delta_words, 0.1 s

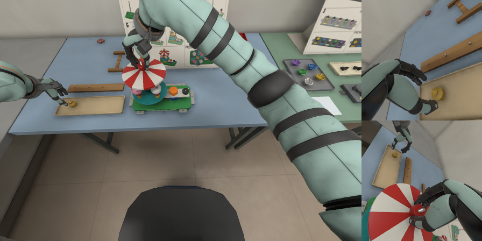R -121 268 331, 0 100 2, -88 0 48, 18, tips 12 23 104, 20 53 105, 5 54 105. L -438 385 298, 0 100 0, 49 0 -87, 41, tips 13 -13 104, 20 -66 106, 5 -67 105. Base. Head 1 46. Camera 439, 0 88 47, 100 0 0

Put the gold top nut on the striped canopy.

R down 1 tipaway 0 close 15t500514496i499493498m500495498 L right 2 down 18 away 1 cw 1 tipleft 1 close 3t500495500i499502500m500502500 B500500500
